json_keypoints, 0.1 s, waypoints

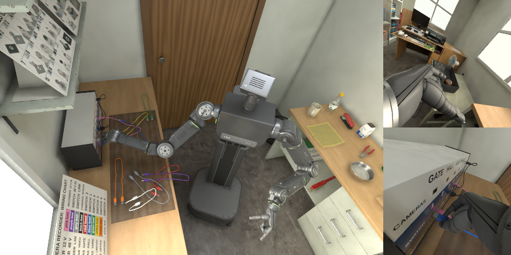R 262 -788 129, 25 -35 -90, -82 -57 -1, 3, tips 13 29 104, 13 50 105, 6 38 52, -8 36 47, -19 35 43. L 501 181 201, 56 -74 -37, -76 -64 11, 61, tips 13 11 103, 13 -88 104, 5 -37 62, -8 -34 56, -18 -32 50. Base. Camera 914 -106 1282, -64 -13 -76, -29 95 8
{"right": {"points": [232.2, -746.1, 237.4, 271.6, -781.4, 129.0, 252.9, -794.6, 128.9], "thumb": [12.8, 28.7, 104.4], "index": [13.3, 50.3, 104.9], "middle": [5.6, 38.0, 52.4], "ring": [-8.4, 36.4, 47.0], "little": [-18.6, 35.2, 42.8]}, "left": {"points": [433.4, 269.2, 245.2, 470.2, 154.9, 205.5, 531.7, 206.3, 196.3], "thumb": [12.7, 10.6, 103.2], "index": [13.1, -88.3, 104.1], "middle": [4.7, -37.0, 62.0], "ring": [-8.5, -33.8, 55.6], "little": [-18.3, -32.4, 50.3]}, "base": [0.0, 0.0, 0.000]}

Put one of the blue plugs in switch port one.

{"right": {"points": [236.0, -751.5, 237.7, 274.2, -787.6, 129.4, 257.8, -799.0, 129.2], "thumb": [14.6, 40.6, 100.4], "index": [14.4, 39.8, 101.1], "middle": [5.5, 38.1, 52.4], "ring": [-8.5, 35.7, 47.6], "little": [-18.2, 35.0, 43.7]}, "left": {"points": [434.5, 270.7, 245.2, 470.5, 156.1, 205.5, 532.0, 207.1, 195.6], "thumb": [12.6, 10.3, 103.3], "index": [13.3, -89.1, 104.2], "middle": [4.7, -36.9, 62.0], "ring": [-8.5, -34.2, 55.5], "little": [-18.1, -32.2, 50.5]}, "base": [-0.1, 0.0, 0.000]}
